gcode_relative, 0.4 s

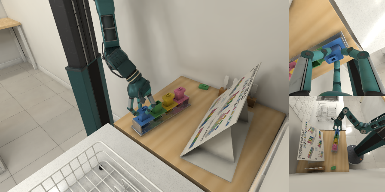R 362 -319 1018, 2 2 -100, -100 2 -2, 32, tips 0 -26 151, 18 11 151, -22 13 151. Base. Camera 599 -906 1549, -28 76 -59, 95 32 -5

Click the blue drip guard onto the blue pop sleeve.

G91 G1 X0.4 Y0.1 Z-10.1 A-0.2 B0.1 C0.0 S15.6
M100 (thumb) 0.0 6.6 -3.2
M100 (index) -6.6 -3.9 -3.7
M100 (middle) 7.4 -4.2 -5.6
